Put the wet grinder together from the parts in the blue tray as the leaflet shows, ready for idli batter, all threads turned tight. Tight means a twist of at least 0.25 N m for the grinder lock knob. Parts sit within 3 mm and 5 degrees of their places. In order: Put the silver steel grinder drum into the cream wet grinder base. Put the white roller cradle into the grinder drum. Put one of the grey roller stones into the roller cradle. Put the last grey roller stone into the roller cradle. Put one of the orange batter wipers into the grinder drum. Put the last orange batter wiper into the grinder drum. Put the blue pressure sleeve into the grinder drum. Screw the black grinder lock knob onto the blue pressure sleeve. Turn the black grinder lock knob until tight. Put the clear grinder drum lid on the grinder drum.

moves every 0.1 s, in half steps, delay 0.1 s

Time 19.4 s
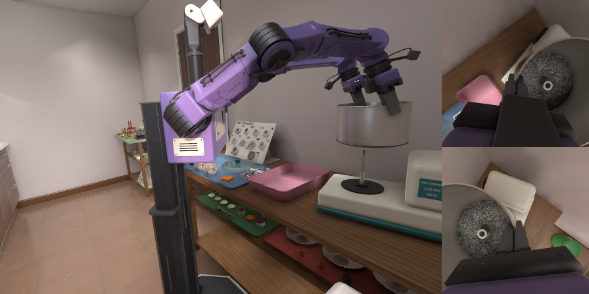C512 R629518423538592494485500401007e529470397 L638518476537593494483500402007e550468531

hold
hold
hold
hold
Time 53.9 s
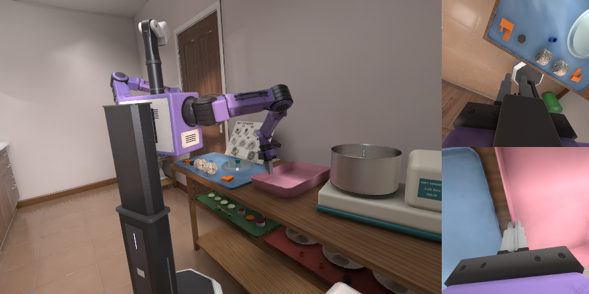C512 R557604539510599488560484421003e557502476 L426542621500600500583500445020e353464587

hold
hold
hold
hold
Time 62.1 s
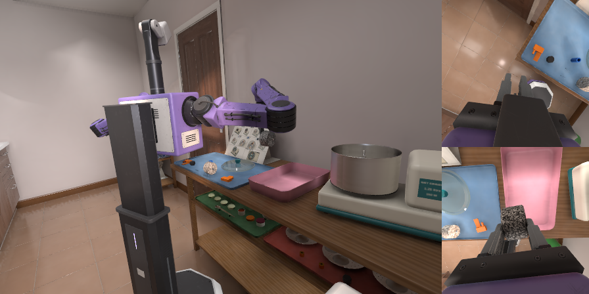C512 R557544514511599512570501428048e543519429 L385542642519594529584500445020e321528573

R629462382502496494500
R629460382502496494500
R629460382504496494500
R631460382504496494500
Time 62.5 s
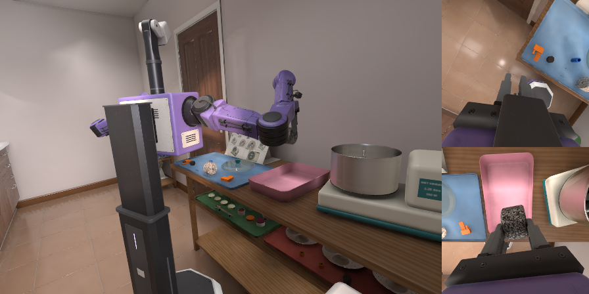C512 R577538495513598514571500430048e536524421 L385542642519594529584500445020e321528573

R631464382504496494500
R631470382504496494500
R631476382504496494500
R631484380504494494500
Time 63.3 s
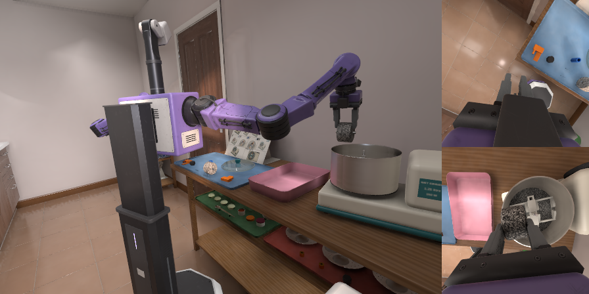C512 R620533456516597520575501434048e539516423 L385542642519594529584500445020e321528573

R613512399504496494500
R581540425
R545564455
R520578478
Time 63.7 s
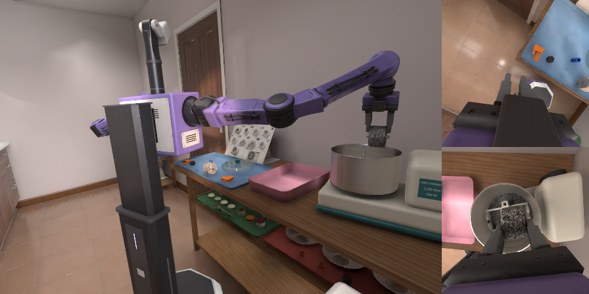C512 R635539442518596522576501436048e545510430 L385542642519594529584500445020e321528573

R506578492
R500574498
R498556500
hold
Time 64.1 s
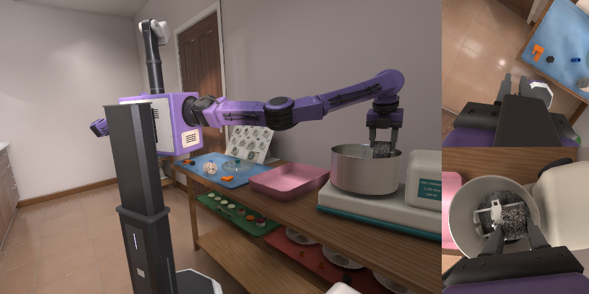C512 R637552440518596522576500435048e544513428 L385542642519594529584500445020e321528573

hold
hold
hold
hold
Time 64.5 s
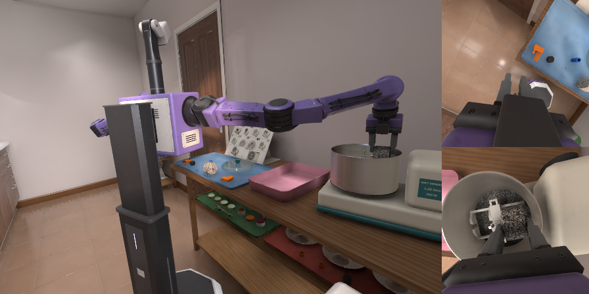C512 R636553441518596522576500436048e543514428 L385542642519594529584500445020e321528573

R498496500
R498496500502500498500
hold
hold
hold
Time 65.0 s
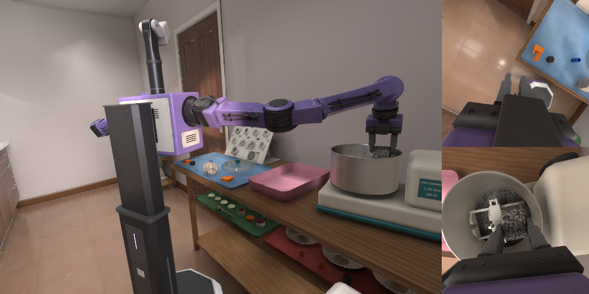C512 R636553441519596523576500436048e543514428 L385542642519594529584500445020e321528573

hold
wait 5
R496508504
R496522506498498500500
R496540506
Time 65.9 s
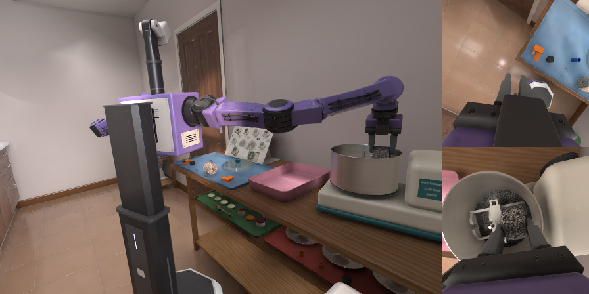C512 R636555441519596522576500436048e543515427 L385542642519594529584500445020e321528573

R498548504
R498554500
R498550500
R498540500
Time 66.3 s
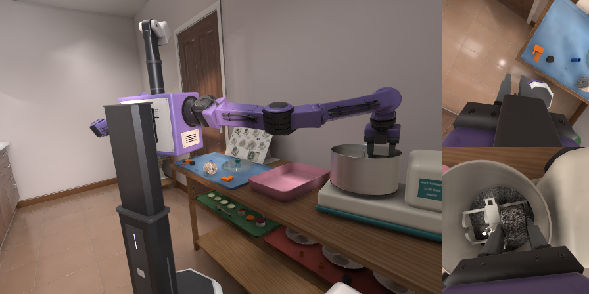C512 R636564441518596522577500436048e542517427 L385542642519594529584500445020e321528573

R498526500
R496512500
hold
hold
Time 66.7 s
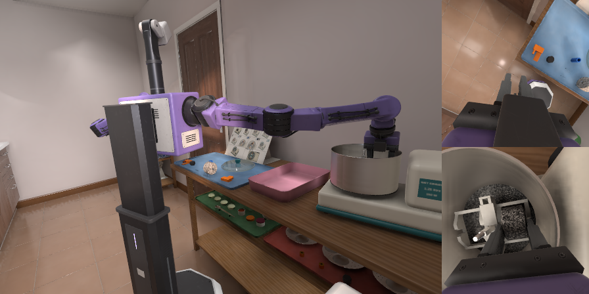C512 R636568441519596522577500436048e542518427 L385542642519594529584500445020e321528573

hold
hold
R500500500500500500510
R500500500500500500508
hold
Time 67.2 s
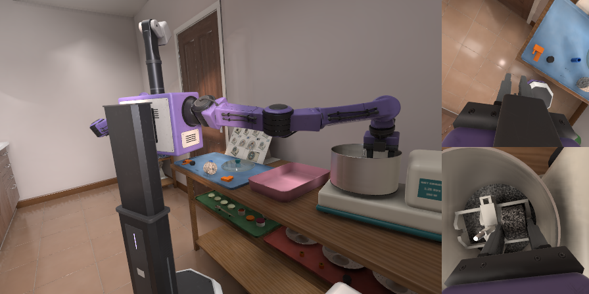C512 R636568441519596522577499436057e542518427 L385542642519594529584500445020e321528573

hold
hold
hold
R498486502
R498462502
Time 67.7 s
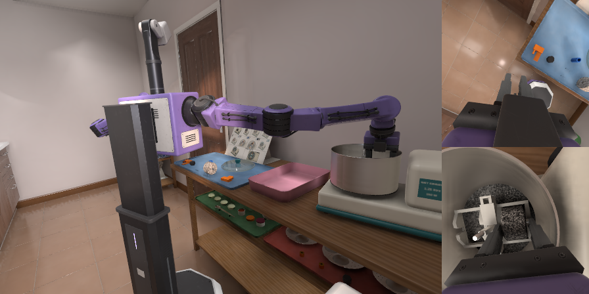C512 R636568441519596522577500436056e542517427 L385542642519594529584500445020e321528573

R494424504
R490384506
R466382526498502502500
R433412557496504502500
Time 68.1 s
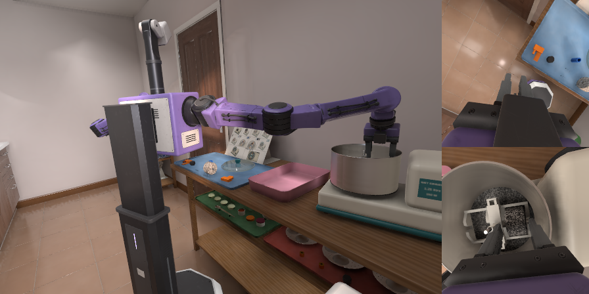C512 R635555442519596522577500436056e542515426 L385542642519594529584500446020e321528573

R397454585496504504500
R375482602494506504500
R367494608496506506500
R365500612496506506500
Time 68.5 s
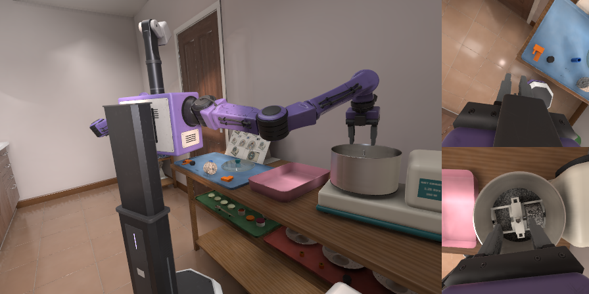C512 R623547453519596520576499435056e536520420 L385542642519594529584500446020e321528573

R365504612496504508500
R365508612496504508500
R365514612496504508500
R365520612496504508500
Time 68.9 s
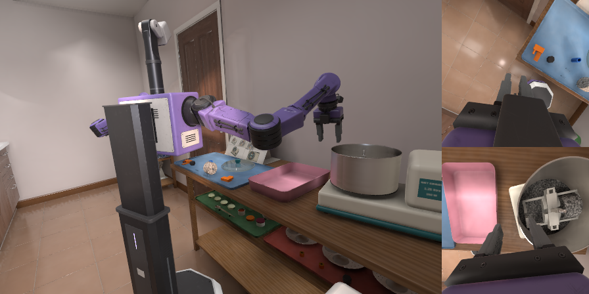C512 R599547474516597516573499432056e529525416 L385542642519594529584500446020e321528573

R365528610496504506500
R367536610496504506500
R369540610496504506500
R369542610496504508500
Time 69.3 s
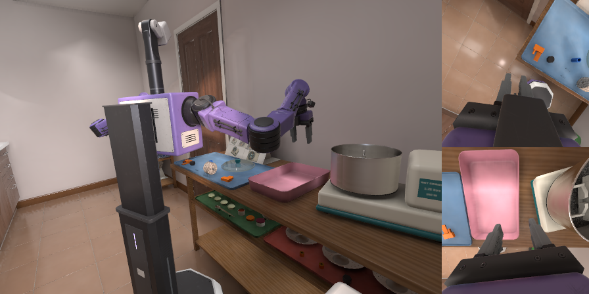C512 R580551489515598513572499430056e529527416 L385542642519594529584500445020e321528573

R369542610496504508500
R367544608496506506500
R367542608496506506500
R367542608498504506500
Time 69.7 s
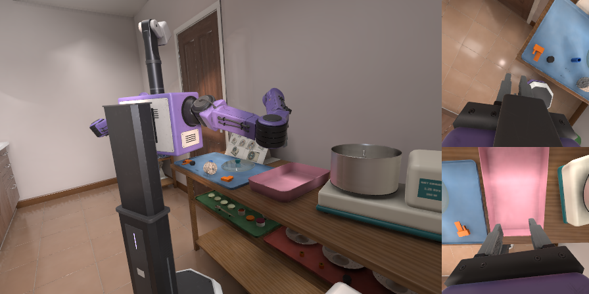C512 R560558507512599510570499428056e537524422 L385542642519594529584500445020e321528573

R369542608498504506500
R371542606498504506500e574356639
R371544606496506506500e558348673
R369544608498506508500e536378694
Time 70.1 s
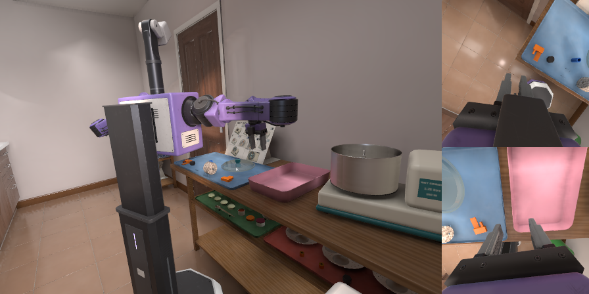C512 R537565527510599507567498426056e553500446 L385542642519594529584500446020e321527573

R365544610498506508500e515418708
R365544610498506508500e495452706
R363544608498504508500
R365544608498504510500
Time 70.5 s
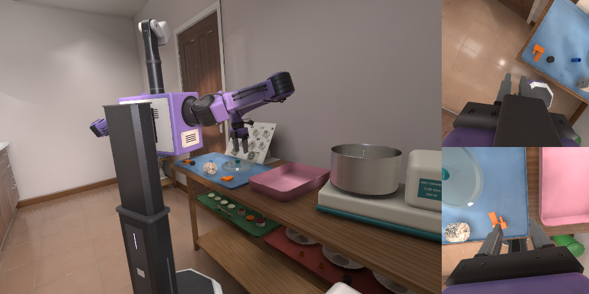C512 R516572545508600503565498424056e554489481 L385542642519594529584500446020e321528573

R365542608500504510500
R365542608498506508500
R367542608498506508500
R371542606
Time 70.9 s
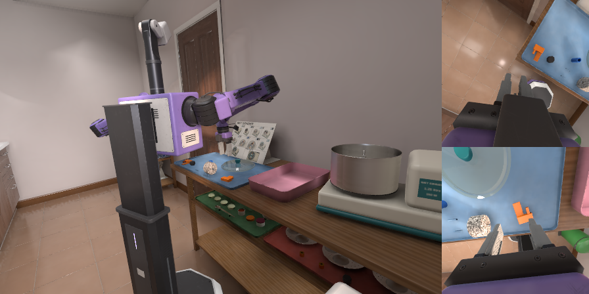C512 R497578561504600502563499423056e547491502 L385542642519594529584500446020e321528573

R387536593500504506500
R409528573500502506500
R439520549
R466510526
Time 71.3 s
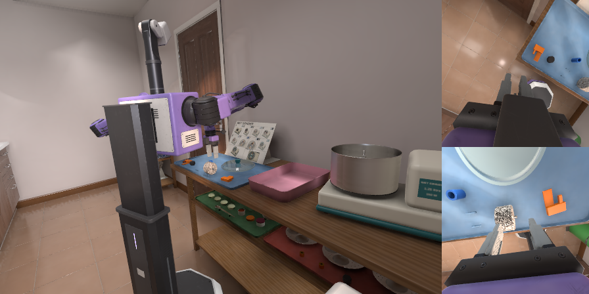C512 R479584576502600500561499421056e534497523 L384542642519594529584500446020e321528573

hold
hold
hold
hold
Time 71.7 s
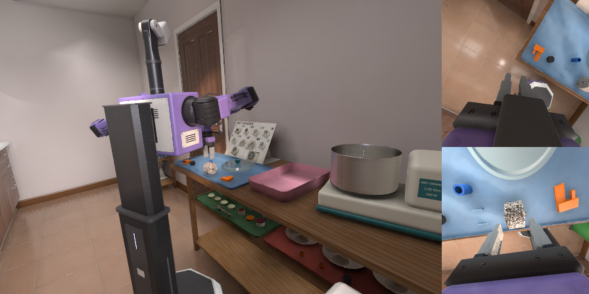C512 R474586580500600500561500421056e531499526 L384542642519594529584500445020e321528573

R500500500500502500500
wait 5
R502502500
hold
hold
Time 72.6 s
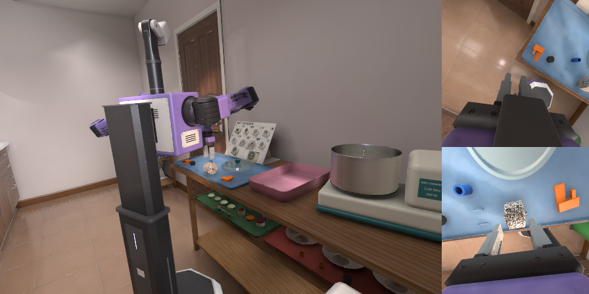C512 R475586580500600500561500420056e531499526 L384542642519594529584500445020e321528573

R502516500500502500510
R502530500
R502546500
R502550500500502500500
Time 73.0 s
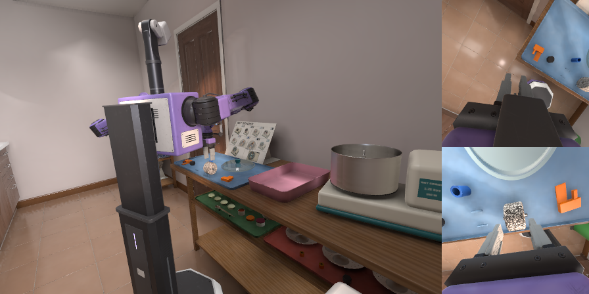C512 R475590580500600500560500420056e531502527 L384542642519594529584500445020e321528573

R500546500
R500540500
R500526500
hold
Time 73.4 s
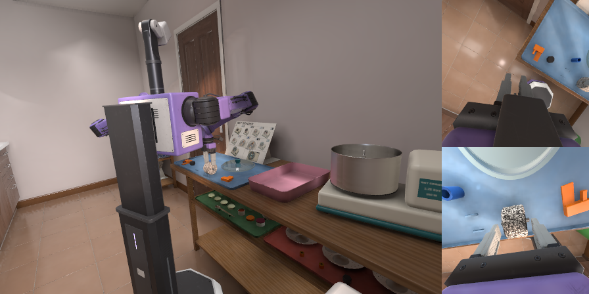C512 R475597580500600500559500420066e530506528 L385542642519594529584500445020e321528573

R500504500
hold
hold
R500500500500500500460
R500500500500500500460
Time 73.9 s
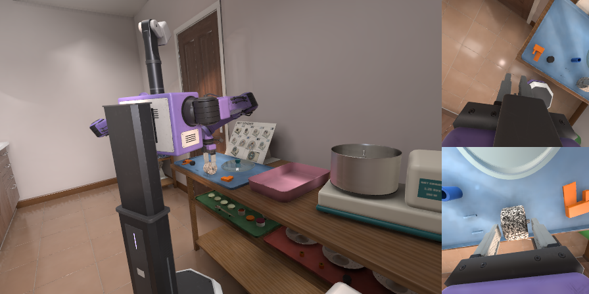C512 R475597580500600500559500420064e530506528 L384542642519594529584500445020e321528573

R500500500500500500460
R500500498500500500490
R500500498500500500490
R500500498500500500490
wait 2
R504486498
R508464494
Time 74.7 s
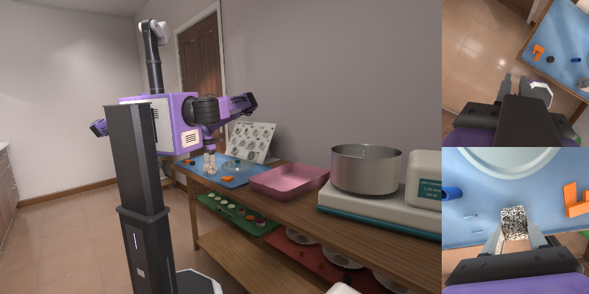C512 R475597580500600500559500420048e530506528 L384542642519594529584500445020e321528573

R528440478
R557424453500498502500
R589420427500496502500
R611426409498494502500
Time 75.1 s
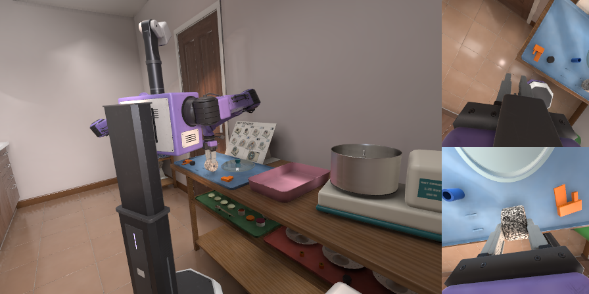C512 R480589576500600500560500420048e537499520 L384542643519594529584500445020e321528573

R621432399498494502500
R623438396498494502500
R623438396498494502500
R623438398498494502500
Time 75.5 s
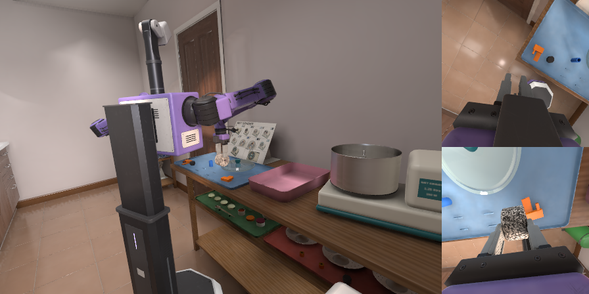C512 R497579562499600500562501422048e548493502 L385542642519594529584500445020e321528573

R623438396496494500500
R623438398496494500500
R623438398496494500500
R623438398498494502500
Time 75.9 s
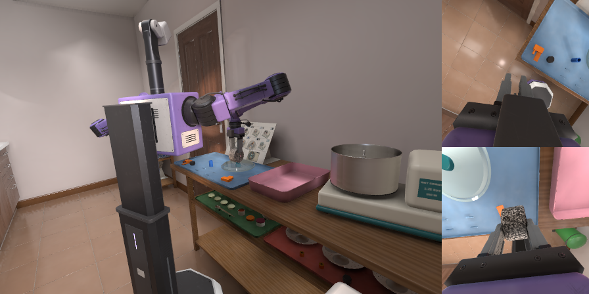C512 R520568543498600498565500424048e555491467 L385542642519594529584500445020e321528573

R623438398498494502500
R621440397498494502500
R621440399498494502500
R619442399496494502500
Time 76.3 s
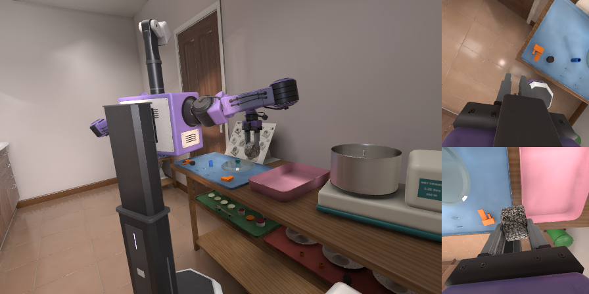C512 R540559526497600498568500427048e551503442 L385542642519594529584500445020e321528573

R621440401496494502500
R621440399
R623440398498496502500
R623440396498496502500
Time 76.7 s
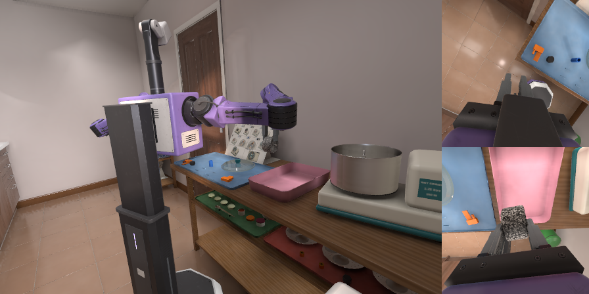C512 R559549509496600496570500429048e545517431 L385542642519594529584500445020e321528573

R623438396498494502500
R623438398496494502500
R625440398496494500500
R627446398496494500500
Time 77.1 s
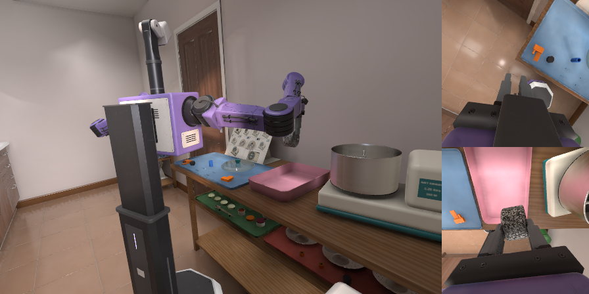C512 R577541494495600496572501431048e543517428 L385542642519594529584500445020e321528573

R629456396498494500500
R629468392498494500500
R629480392498494500500
R629492392498494500500
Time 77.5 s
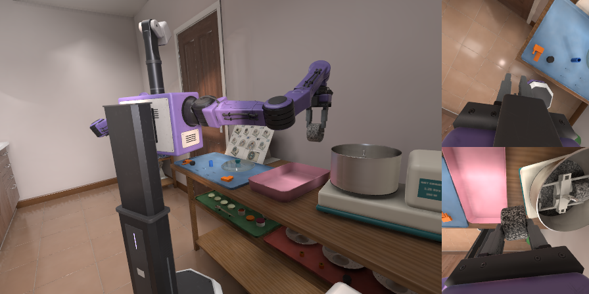C512 R600534475494600494575501433048e544510429 L385542642519594529584500445020e321528573

R611514409498494500500
R581542433
R546566461
R520578482498498498500
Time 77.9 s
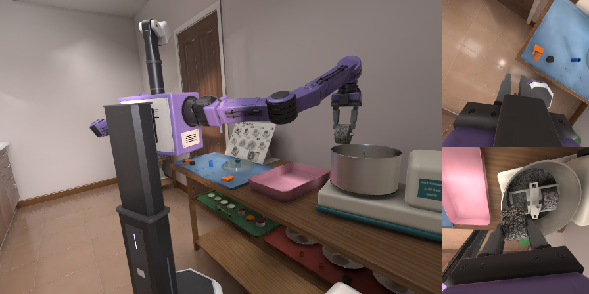C512 R617537461493600493577501436048e547508433 L385542642519594529584500445020e321528573

R506576494
R500570498
R498552500
R498530500
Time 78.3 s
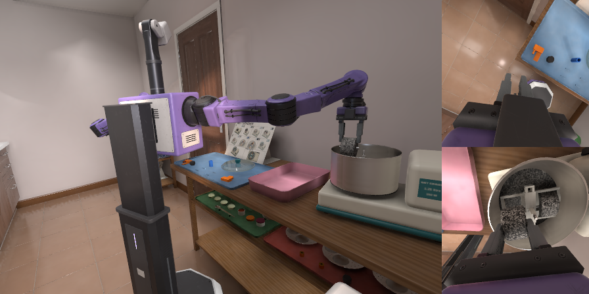C512 R618550460494600493577500436048e545511431 L385542642519594529584500445020e321528573

hold
hold
hold
hold
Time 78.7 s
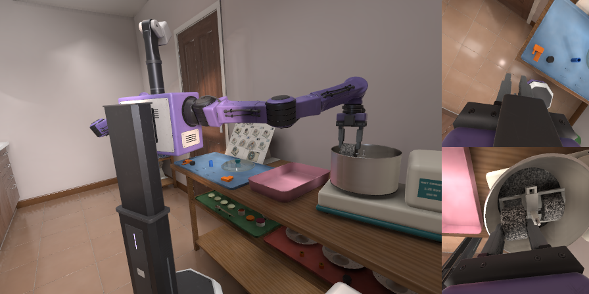C512 R618553459494600493577500436048e545511431 L385542642519594529584500445020e321528573

hold
hold
R498496500
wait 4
R496494500
hold
hold
R498494502
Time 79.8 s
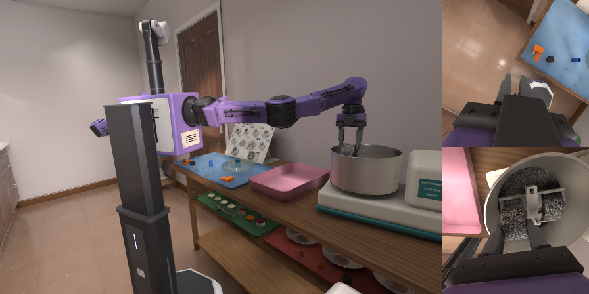C512 R618553459494600493577500436048e545511430 L385542642519594529584500445020e321528573

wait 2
R496510502
R494526502500502500500
R494542500
R496550500
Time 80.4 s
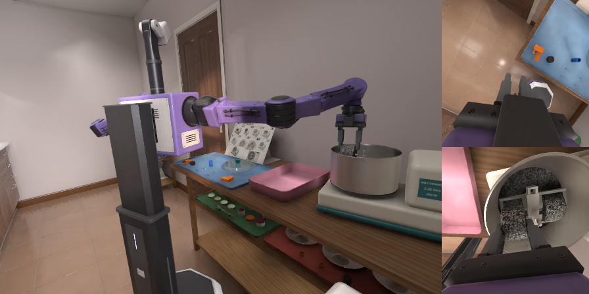C512 R618556460494600493577500436048e545512430 L385542642519594529584500445020e321528573

R498552500
R498552500
R498540500
R498528500
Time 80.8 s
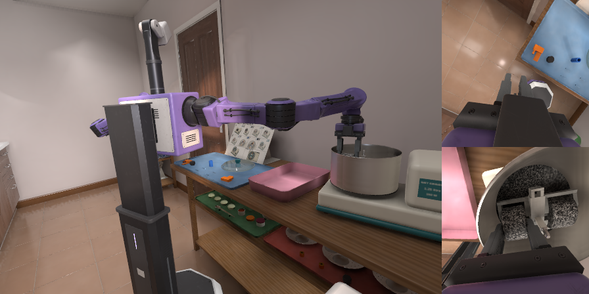C512 R618565460494600493576500436048e544513429 L385542642519594529584500445020e321528573

hold
R498502500
hold
hold
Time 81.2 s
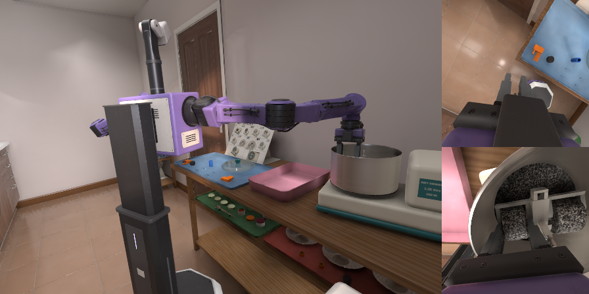C512 R618568460494600493576500435048e544513429 L385542642519594529584500445020e321528573

R498502500500500502510 L518508486498500502540e494482500
R498502500500500502508 L538520468496500502540e490470498
L567534443494502504536e490456504
R500498498 L591544425494504504500
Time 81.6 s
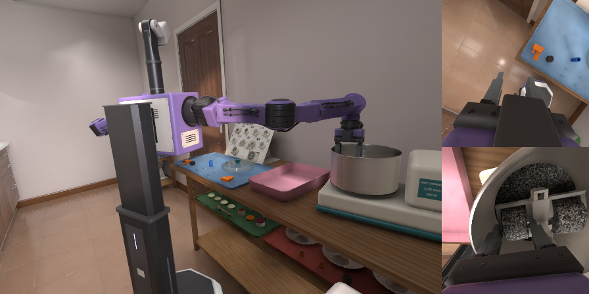C512 R617568460494600493576500436057e544513430 L387543640518594528584500446060e320526573

R502486498 L609552413492506504500
R502470498 L617558405492506504500
R500446500 L619560401490506504500
R498426502 L619560401490506504500
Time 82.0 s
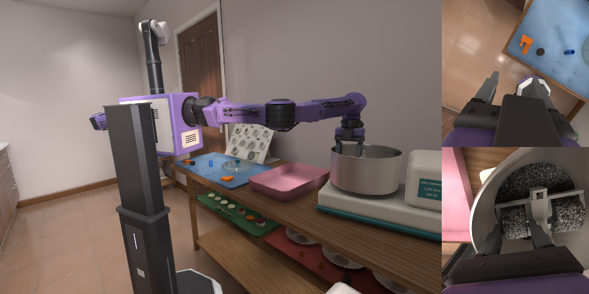C512 R618566460493600493576500435056e544513430 L405552625516596524583501444070e322513580

R494408508500500498500 L619560401490506504500
R488404518502498498500 L619560401490506504500
R471422542506496494500 L621560401492506504500
R453448569512496492500e488502480 L621560401492506504500
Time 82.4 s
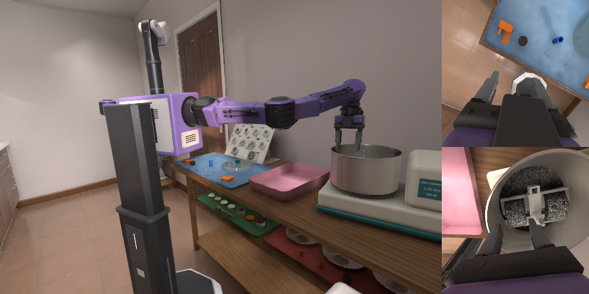C512 R617553461495600493576500436056e545512430 L422561611513597519581501442070e332497590

R439474587514494490500 L621560399490506504500
R433486595516494488500 L621560399490506504500
R431490597518494488500 L621560399490506504500e695472540
R431492599518494488500 L623558398490506504500e692496524
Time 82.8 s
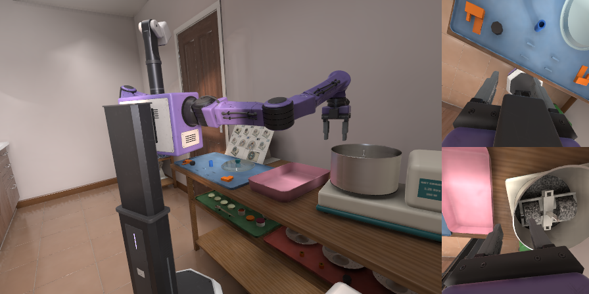C512 R608546475502600501579499438056e541514425 L443572593509599514579501439070e370479603

R431492599520494490500 L623558398490506504500e684516510
R431492599520492490500 L623558398490506504500e678530494
R429492601520492490500 L621560401490506504500e668542480
R429492601520492488500 L621558401492506504500e658552468
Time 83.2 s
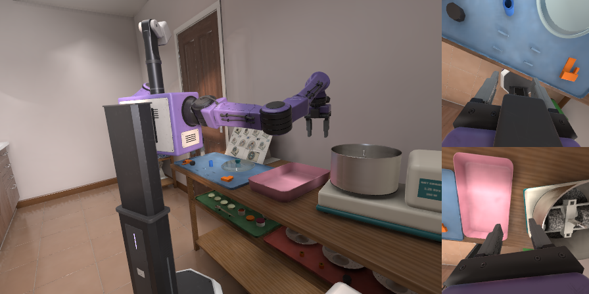C512 R598545489508599510580499441056e540516424 L460581578506599509577501437070e393481604

R429490599520494488500 L621558401492506504500e647560456
R431490597520494490500 L621558401492506504500e637566446
R435492589518494490500 L617556405492504504500e623570438
R443492581516494492500 L609552411492504502500e605582439
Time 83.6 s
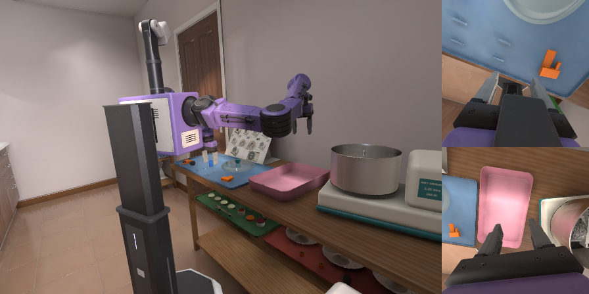C512 R587543505515597520583499444056e540518425 L480591562502600504575501434070e418490597

R455494563514496494500 L591542427494504502500e577572447
R467496546510496496500 L571532445e555556455
R478496528 L544518467498502500500e534532470
hold
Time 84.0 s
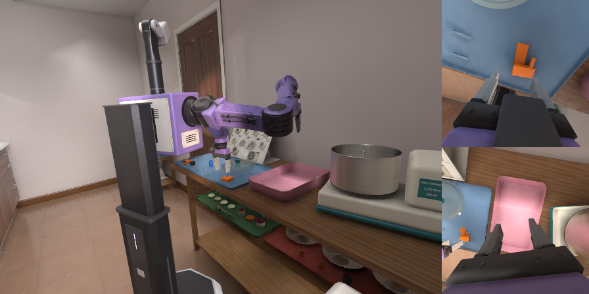C512 R579542517518594528584500446056e542517427 L496599548500600500574500433070e435504586

hold
hold
hold
hold
